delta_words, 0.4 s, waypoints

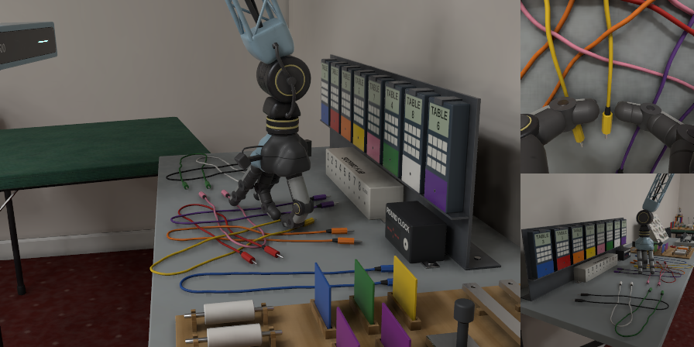R 30 404 1108, -3 100 4, -56 -5 83, 16, tips 0 -21 158, 30 123 159, 0 18 160, -30 123 159. Base. Camera 411, -1 27 96, 100 3 0

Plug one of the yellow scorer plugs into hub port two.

R left 1 down 3 tipaway 0 open 1t500500500i500502498m500500500r500502498
